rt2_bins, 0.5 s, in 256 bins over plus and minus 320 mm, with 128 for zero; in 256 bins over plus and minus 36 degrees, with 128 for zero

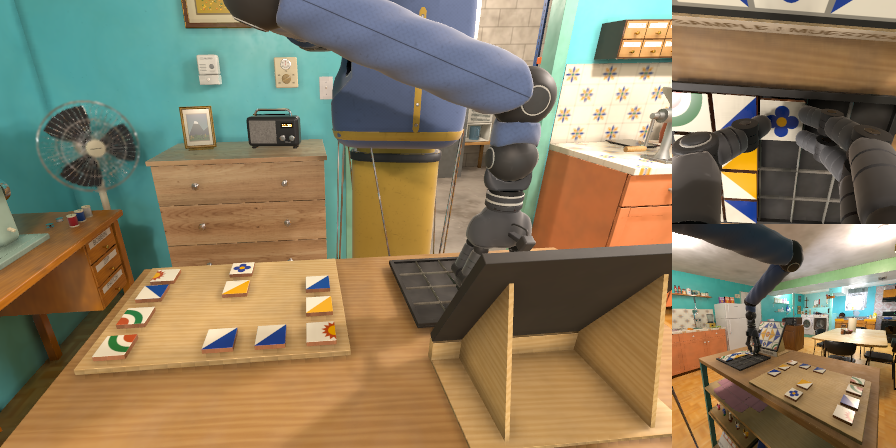R 605 190 899, 0 1 -100, 25 -97 -1, 28, tips 0 -26 176, 15 25 178, -15 25 178. Camera 1231 0 1296, -91 -15 -39, -16 99 -2

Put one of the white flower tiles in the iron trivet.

0 128 128 125 128 128 128 233 128 123 130 128 132 129 128 131 129
